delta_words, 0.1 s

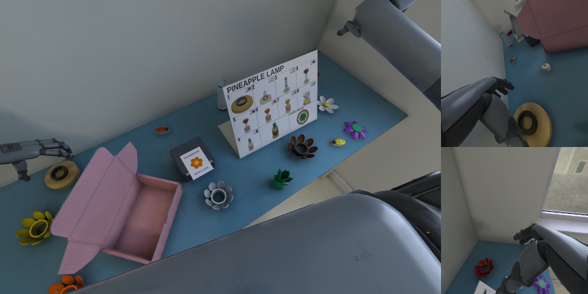R 403 329 594, -17 85 49, 95 0 32, 96, tips 17 -13 122, 29 106 123, 6 107 125, -18 107 121. L -563 606 286, 0 100 1, -75 0 -66, 96, tips 17 21 117, 30 -114 119, 6 -115 120, -19 -115 116. Base. Head -18 59. Camera 692, 0 86 51, 100 0 0

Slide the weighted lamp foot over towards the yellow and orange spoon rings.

R right 0t500500500i500500500m500500500r500500500 L left 7 down 7 cw 1t500500500i500500500m500500500r500499499 B500500500
